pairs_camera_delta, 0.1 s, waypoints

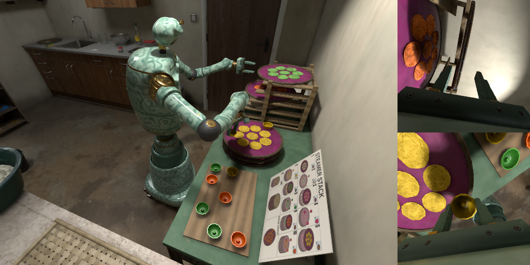R 188 -4 1086, -8 78 62, -74 37 -56, 47. L 399 -475 1393, 87 28 -40, -4 -78 -63, 51. Base. Camera 837, -4 -78 -62

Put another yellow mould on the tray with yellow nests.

R: position x=+11 y=-27 z=+81 rotation rx=-0.8 ry=+2.4 rz=+0.5 grip=-9 | L: position x=-1 y=+0 z=+0 rotation rx=+0.0 ry=+0.4 rz=+0.3 | base forward=+0 left=+0 turn_left=+0.0
